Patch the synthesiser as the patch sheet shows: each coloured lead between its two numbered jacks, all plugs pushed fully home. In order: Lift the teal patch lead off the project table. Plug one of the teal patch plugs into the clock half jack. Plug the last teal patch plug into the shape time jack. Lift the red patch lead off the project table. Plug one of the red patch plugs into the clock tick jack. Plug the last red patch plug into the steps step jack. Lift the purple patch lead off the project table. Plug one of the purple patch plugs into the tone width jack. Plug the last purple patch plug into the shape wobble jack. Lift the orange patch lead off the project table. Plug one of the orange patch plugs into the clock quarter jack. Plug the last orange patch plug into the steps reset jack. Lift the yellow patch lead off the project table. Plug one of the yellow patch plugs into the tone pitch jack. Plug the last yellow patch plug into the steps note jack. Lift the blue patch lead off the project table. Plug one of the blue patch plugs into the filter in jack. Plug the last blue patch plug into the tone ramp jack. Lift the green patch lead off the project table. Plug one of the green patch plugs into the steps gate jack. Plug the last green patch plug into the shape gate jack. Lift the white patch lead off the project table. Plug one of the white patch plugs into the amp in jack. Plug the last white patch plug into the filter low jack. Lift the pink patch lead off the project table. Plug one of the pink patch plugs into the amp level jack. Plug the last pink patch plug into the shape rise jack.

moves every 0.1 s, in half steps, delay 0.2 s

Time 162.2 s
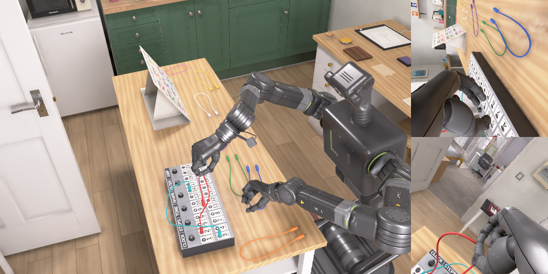C539 R482722475474595486416470454000t517540607i519551608m507545563r489543556l478542551e535703568 L521767481435575491514500401024t515473624i523433625m506434625r490460566l478461560e608716410

R547504502502498494500 L590512528499508504500
R556514507502500492500 L562522523498510506500
R566524510505500491500 L531532520500514508500
R569534513505500489500 L510542516500514508500
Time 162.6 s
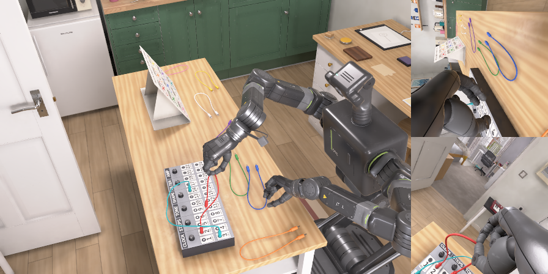C539 R492722475477597487415474454000t517540607i519551608m507545563r489543556l478542551e536701570 L540768487432573494508500400024t515472624i523433625m506434625r490460566l478461560e618715406

R565542514505500489500e500496513 L502546513500512508500
R559546514505500491500e501496511 L499534510498508506500
R552546514504500493500 L500518508
R546548514504500493500 L500508506
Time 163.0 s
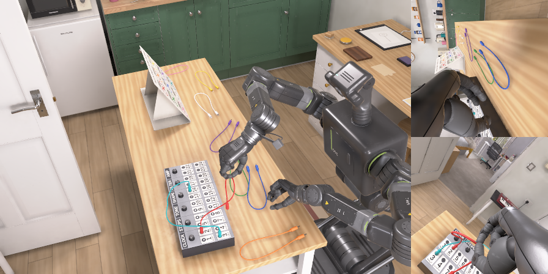C539 R507731478484598492414482453000t517540607i519551608m507545563r489543556l478542551e536700573 L541777490427568501499499400024t515472624i523433625m506434625r490460566l478461560e617723405

R542552513504500493500 L503508505
R541552510502500492500 L501508504
R541552510502500492500 L499506504
R539550510504500493500 L497506503
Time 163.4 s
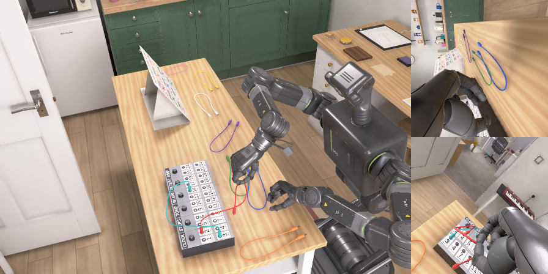C539 R515740480488599494413486453000t517540607i519551608m507545563r489543556l478542551e535701574 L541778490427568501498499400024t515472624i523433625m506434625r490460566l478461560e617724405

R533544508505500491500e497506495 L491508501
R510524503506500487500 L473506498
R486508498507498485500 L456504493
R476510497505500489500 L450502491
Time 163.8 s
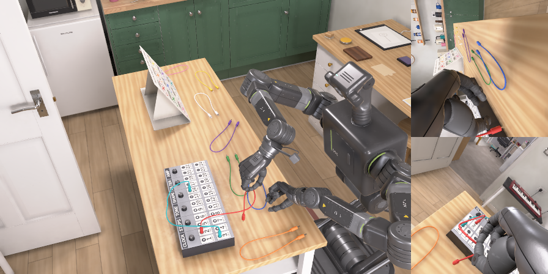C539 R522749482494600497412493452000t517540607i519551608m507545563r489543556l478542551e533704574 L540779490427568501498499400024t515472624i523433625m506434625r490460566l478461560e616724405

R478520497 L460502494
R487522500500500500500 L480500498
R496518501
R499516502 L501500502
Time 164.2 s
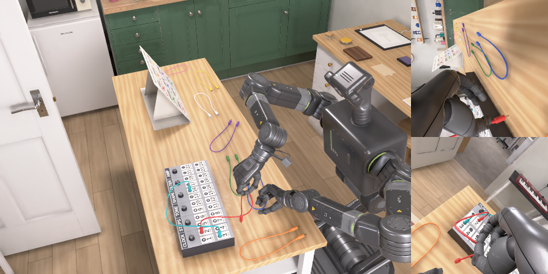C539 R518752481500600500412500452000t517540607i519551608m507545563r489543556l478542551e533706572 L530779488427568501498499400024t515472624i523433625m506434625r490460566l478461560e611720407

R501516502
R501514504
R501510504
R501506502
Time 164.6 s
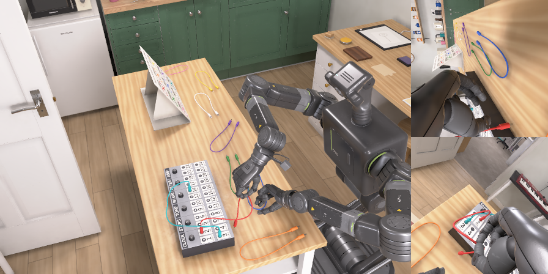C539 R518755480500600500412500452000t517540607i519551608m507545563r489543556l478542551e532708572 L530779488427568501498499400024t515472624i523433625m506434625r490460566l478461560e610720408

hold
hold
hold
hold
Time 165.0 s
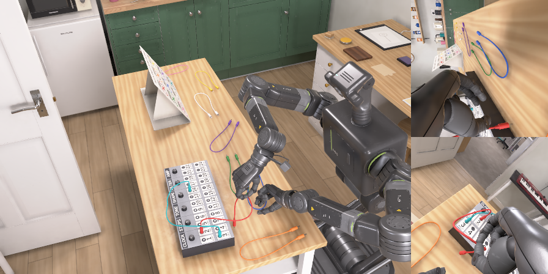C539 R518756481500600500412500452000t517540607i519551608m507545563r489543556l478542551e531709572 L530779488427568501498499400024t515472624i523433625m506434625r490460566l478461560e610720408

hold
L503502505
hold
L503502505
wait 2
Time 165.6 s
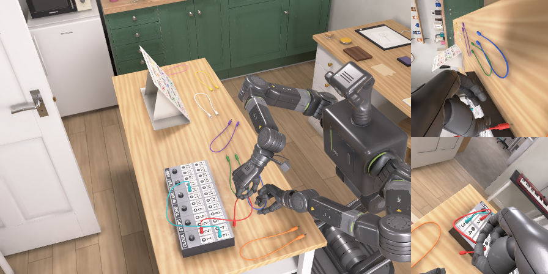C539 R518756481500600500412500452000t517540607i519551608m507545563r489543556l478542551e531709572 L530779488427568501498499400024t515472624i523433625m506434625r490460566l478461560e610720408

L489512503499502504500
L473520500496502505500
L457528497495500509500
L449532497493500510500
L447536496492500512500
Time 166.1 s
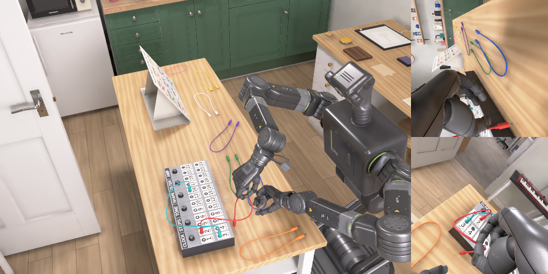C539 R518756481500600500412500452000t517540607i519551608m507545563r489543556l478542551e531709572 L528781488426567501497498400024t515472624i523433625m506434625r490460566l478461560e608721408

L447534496494502513500
L455532497495500509500
L463526499496500507500
L470520501
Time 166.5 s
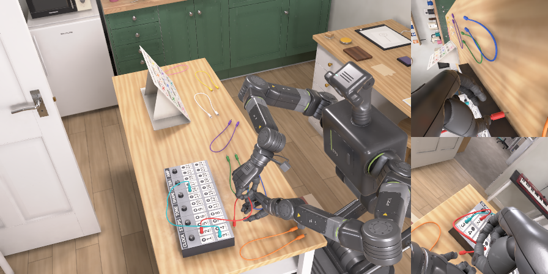C539 R517756481500600500412500452000t517540607i519551608m507545563r489543556l478542551e531709572 L516788486421561498497493400024t515472624i523433625m506434625r490460566l478461560e601728410

L476518503
L485514502
L489510503
L495506503
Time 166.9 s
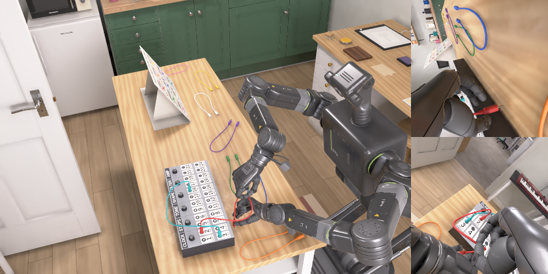C539 R518756481500600500412500452000t517540607i519551608m507545563r489543556l478542551e531709572 L509792485419558497498491400024t515472624i523433625m506434625r490460566l478461560e596731413

hold
hold
hold
hold
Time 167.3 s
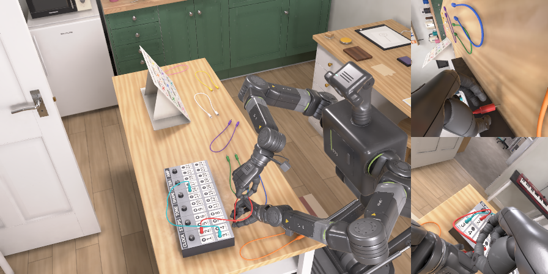C539 R518756481500600500412500452000t517540607i519551608m507545563r489543556l478542551e531709572 L507793485419558497498491400024t515472624i523433625m506434625r490460566l478461560e595731414

Lt500498500i500501500m500503500
Lt500496500i500503500m500505500
Lm500505500
Lt500496500i500503500m500505500
Lt500496500i500503500m500505500
Li500503500m500505500
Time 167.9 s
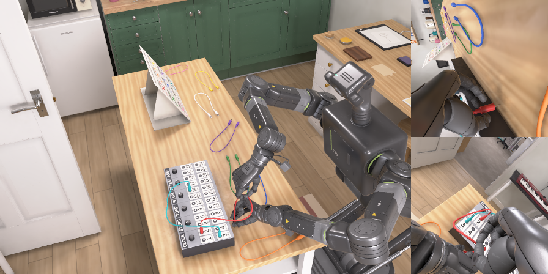C539 R518756481500600500412500452000t517540607i519551608m507545563r489543556l478542551e531709572 L507793485419558497498491400017t515469624i523436625m506439625r490460566l478461560e595731413

Lt499496500i500503500m500505500
Lt499496500i500503500m500505500
Lt500496500i500503501m500505500
Lt500501500i500504500m500506499
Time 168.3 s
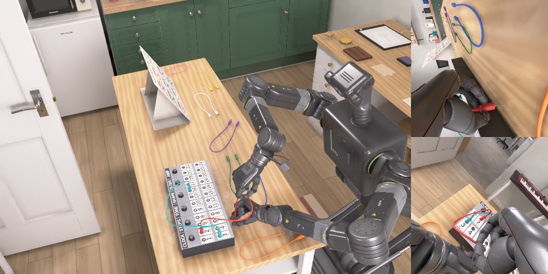C539 R518756481500600500412500452000t517540607i519551608m507545563r489543556l478542551e531709572 L507793485419558497498491400008t515465624i523439625m506444626r490460566l478461560e595731413

Lt500501500i500499500m500506499
Lm500507499
Lt501492498i500503499m500502498r500500499
Lt501487496i499507498m499502497r500500497l501500497
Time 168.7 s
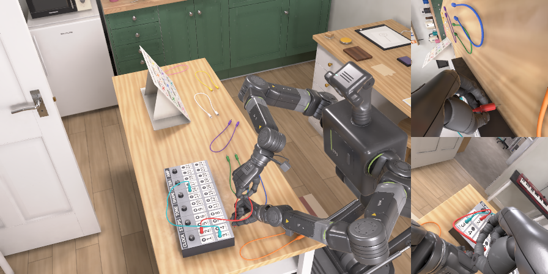C539 R518756481500600500412500452000t517540607i519551608m507545563r489543556l478542551e531709572 L507793485419558497498491400005t515466625i524441625m507450625r490460566l478461560e595731413

Lt501490497i499506499m499500498
Lt500495499i499503500r500500497
Lm500501500r500500497l501500498
Lt499503502i501499501m501499502r500500503l500500503
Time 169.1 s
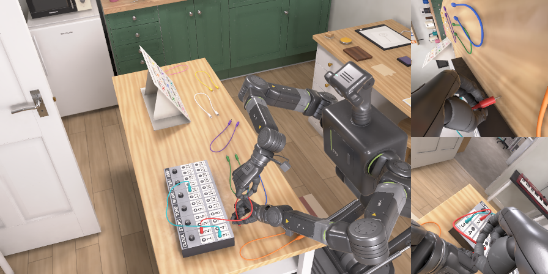C539 R518756481500600500412500452000t517540607i519551608m507545563r489543556l478542551e531709572 L507793485419558497498491400000t516458623i523446624m506451624r490460563l479461557e595731413

Lt499499501i501503500m501502501
Lt499498501m500504501
Lt500496500i500503500m500501500
L503500503t500506500i500494500m500489500
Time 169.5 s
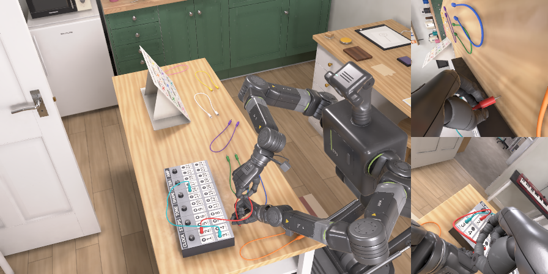C539 R518756481500600500412500452000t517540607i519551608m507545563r489543556l478542551e531709572 L507793485419558497498491400000t515460625i524446625m507451626r490460566l479461559e595731413

L506498502t500511499i501487500m501484499
L508498502t500513499i500486500m500485499
L508496502
L520490504i499496500m499496500
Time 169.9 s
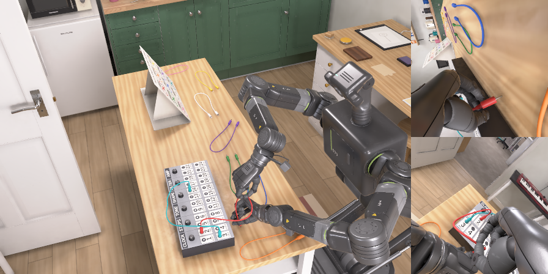C539 R518756481500600500412500452000t517540607i519551608m507545563r489543556l478542551e531709572 L508793485419558497498491400011t515466625i524440625m507440625r490460566l479461560e595731413

L534476504
L545470503
L549468505
L541474504
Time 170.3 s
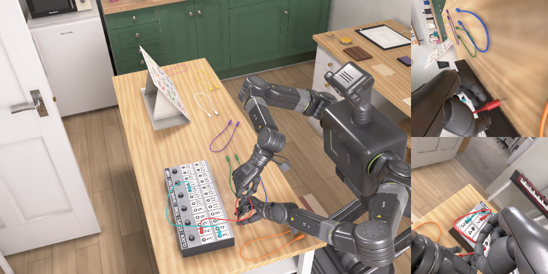C539 R517756481500600500412500452000t517540607i519551608m507545563r489543556l478542551e531709572 L512789485419558497498491400024t516472624i523433625m506434625r490460566l479461560e598731411

L530480503
L518490503
L510496503
hold
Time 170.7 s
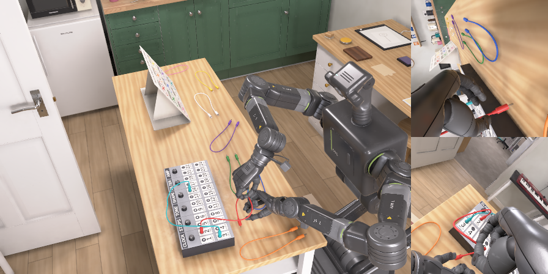C539 R518756481500600500412500452000t517540607i519551608m507545563r489543556l478542551e531709572 L520784486419558497498491400024t516473624i523433625m506434625r490460566l479461560e605729408

hold
L499504504501500498500
L493510504501500490500
L482518503501500482500
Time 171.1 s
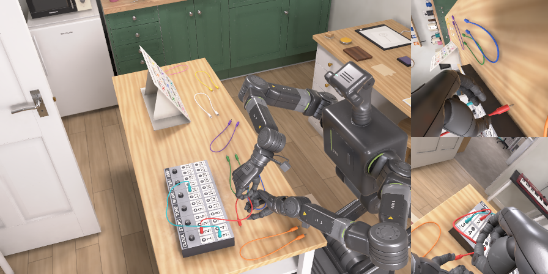C539 R518756481500600500412500452000t517540607i519551608m507545563r489543556l478542551e531709572 L520784486419559497498491400024t516473624i523433625m506434625r490460566l479461560e606729408

L472524502503498478500e460454536
L466528502502498480500e464500522
L472530504502498486500e475530507
L479526502e479532506
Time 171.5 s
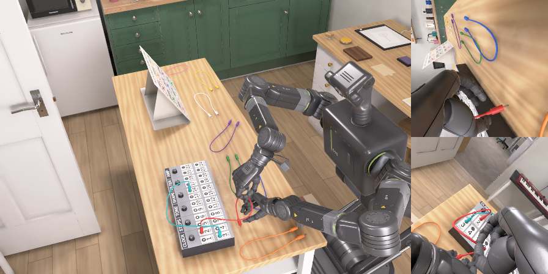C539 R518756481500600500412500452000t517540607i519551608m507545563r489543556l478542551e531709572 L516788486427568497497493400024t516473624i523433625m506434625r490460566l479461560e600721413

L485518502e489520503
L491514503e491514503
Le496510501
hold
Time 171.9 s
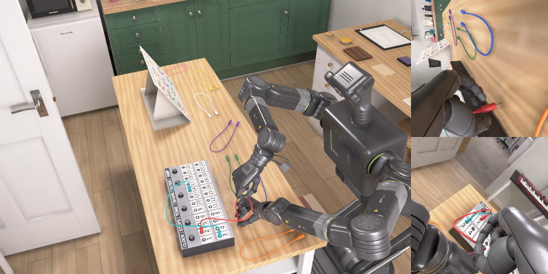C539 R518756480500600500412500452000t517540607i519551608m507545563r489543556l478542551e531709572 L511792486430571498498494400024t516473624i523433625m506434625r490460566l479461560e595726414

hold
L501502502
L501502502t499498500i500502500m500503500
Lt499496500i500504500m500505500
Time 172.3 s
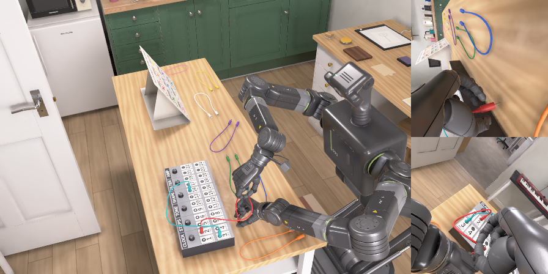C539 R518756481500600500412500452000t517540607i519551608m507545563r489543556l478542551e531709572 L511793486430571498498494400024t516473624i523433625m506434625r490460566l479461560e595728414

hold
Lt500496500i500504500m500505500
Lt500497500i500504500m500505500
Lt500497500i500504500m500505500
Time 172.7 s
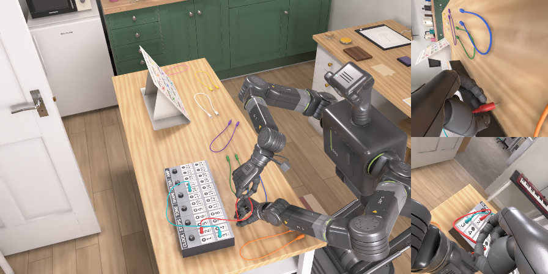C539 R518756481500600500412500452000t517540607i519551608m507545563r489543556l478542551e531709572 L511793486430571498498494400016t515469624i523437625m506439625r490460566l479461560e595728414

Lt500497500i500504500m500505500
Lt500497500i500504500m500505500
Lt500496500i500505500m500505500
Lt500499500i500501500m500501500
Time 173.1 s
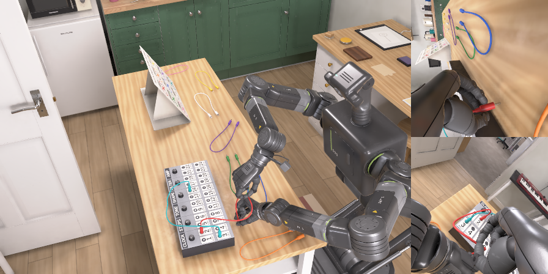C539 R518756481500600500412500452000t517540607i519551608m507545563r489543556l478542551e531709572 L511793486430571498498494400009t515466624i523441625m506444625r490460566l479461560e595728414

Lt501494498i500502499m500502498r500500499l500500499
Lt501488496i499504498m500504497r500500497l500500497
Lt502486495i499506497m500505497l501500497
Lt501488496i498507497r500500497
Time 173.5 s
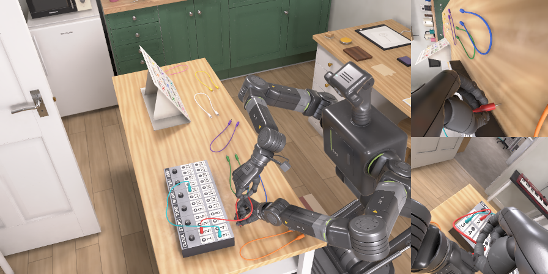C539 R518756481500600500412500452000t517540607i519551608m507545563r489543556l478542551e531709572 L511793486430571498498494400006t515465624i524442626m506446625r490460566l479461559e595728414

Lt501488496m499505497r500500497l501499497
Lt501491497i499507498m499504498
Lt501493498i499506498m500503499r500500497
R499498502499500502500 L501496502r500500497l500500498e499496502
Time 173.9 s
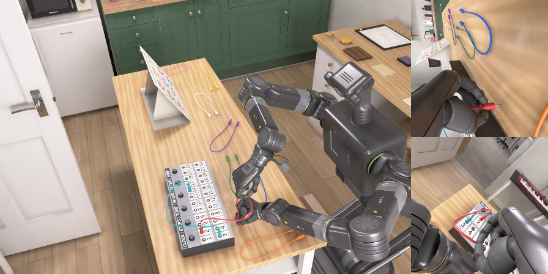C539 R518756481500600500412500452000t517540607i519551608m507545563r489543556l478542551e531709572 L511793486430571498498494400002t515462623i523441625m506448624r490460562l479460556e595728414

R491484503496500505500 L501476504503496503500l500500498e506480500
R479466506495500511500 L501452504506492506500r500499497l500500498e512460502
R466446508491500516500 L502430507508488507500e520458498
R458430508490500518500e511472518 L498412508510484507500t501495498i500502500m499502499l500499498e523470492
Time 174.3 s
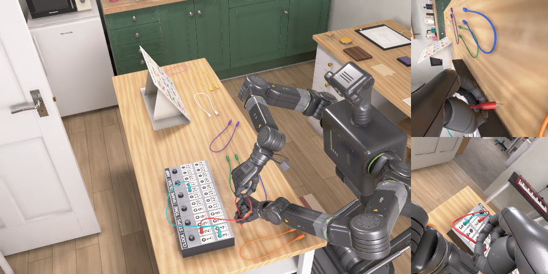C539 R515753481496600498412496452000t517540607i519551608m507545563r489543556l478542551e532708573 L511788486429570497500497400000t515459622i523446624m506450624r490460558l479460553e596724414

R451426508490500518500e511474518 L494410506512484508500t500504502i501497502m500499502r500501509l500501507e519476491
R467452505494500513500 L494442505509490505500t499501502i501500502m500502502e514484496
L497478503t499501502i501501501
R499502502 L499502502500498500500t500497501i500504500m500504500
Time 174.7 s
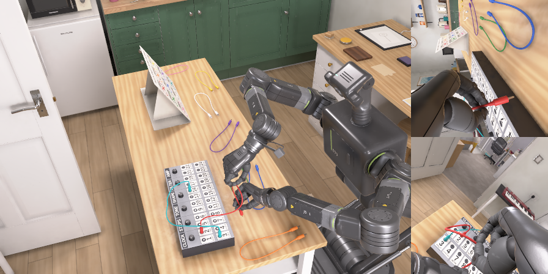C539 R506740481485599492413483453000t517540607i519551608m507545563r489543556l478542551e533703576 L510772486425566495510504401000t516460623i523445625m506449625r490460561l479461555e600719413

Lt500495500i500506499
Lt500494500
Lt500493499i500505499
Lt500494499i499501500
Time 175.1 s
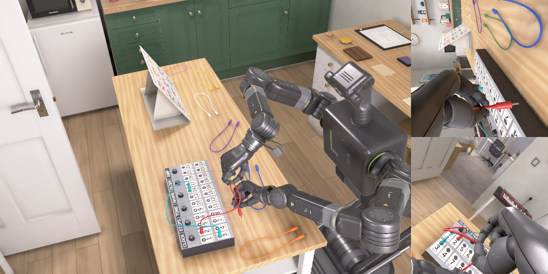C539 R506739481485598492414482453000t517540607i519551608m507545563r489543556l478542551e533703577 L509771486426567495511504401000t515460625i524449626m506451626r490460566l479461559e600719413

Lt500490496i498504498m499506497r500499498l500500499
Lt501485494i497507497m499509496r500500497l501500497
Lt501483493i498508497m499510495
Lt501486495i498506498m499506497
